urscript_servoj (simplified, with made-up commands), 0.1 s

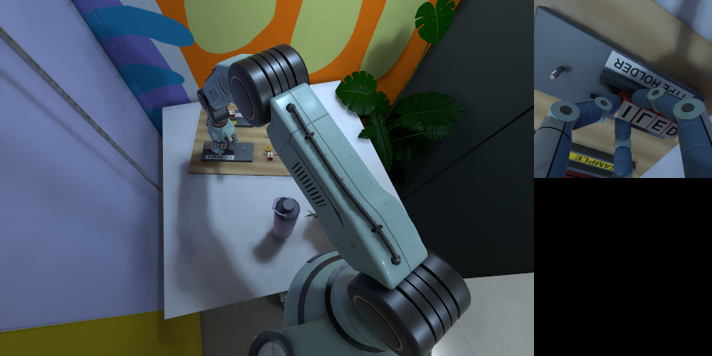R joints -23 61 72 -1 41 -52, 567 247 801, 3 3 -100, 25 97 4, 18, tips 0 -11 145, 17 9 146, -17 10 146. Torso joints 313. Base. Head -12 63. Camera 30 196 1545, 44 -9 -89, -21 -98 0
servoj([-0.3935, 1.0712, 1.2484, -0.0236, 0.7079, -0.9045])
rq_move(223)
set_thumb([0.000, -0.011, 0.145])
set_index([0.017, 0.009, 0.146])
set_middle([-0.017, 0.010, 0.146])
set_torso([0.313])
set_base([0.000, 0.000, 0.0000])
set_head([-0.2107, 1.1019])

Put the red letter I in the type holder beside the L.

servoj([-0.3964, 1.0750, 1.2426, -0.0246, 0.7079, -0.9013])
rq_move(233)
set_index([0.016, 0.009, 0.145])
set_middle([-0.016, 0.009, 0.145])
set_base([0.000, 0.000, 0.0001])
